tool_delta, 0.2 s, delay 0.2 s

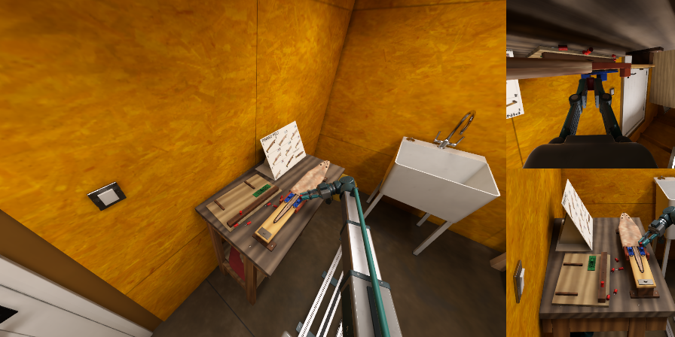R 277 693 634, -92 39 1, -1 0 -100, 11. Base. Camera 789, 0 62 79, 100 0 0

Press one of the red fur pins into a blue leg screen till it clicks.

R511500504500501500489 B500500500
